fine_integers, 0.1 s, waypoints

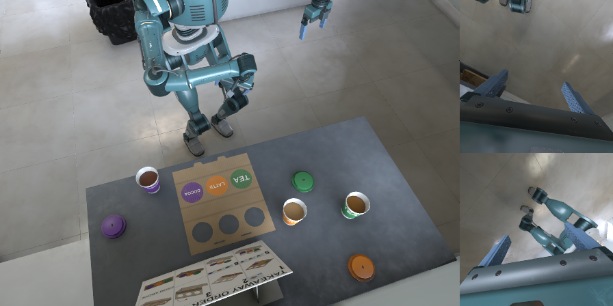R 385 -98 154, -43 1 -90, -68 -66 32, 110. L 396 329 222, 0 0 -100, 0 100 0, 110. Base. Camera 1044 -611 1080, -39 30 -87, 61 79 0
38502,-9843,15362,26462,-12054,-6086,11000,39620,32877,22183,13,-31411,6,11000,0,0,0

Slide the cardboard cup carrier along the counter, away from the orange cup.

41558,-10426,15560,27819,-11181,-3690,11000,39635,32883,22214,24,-31415,11,11000,0,0,0
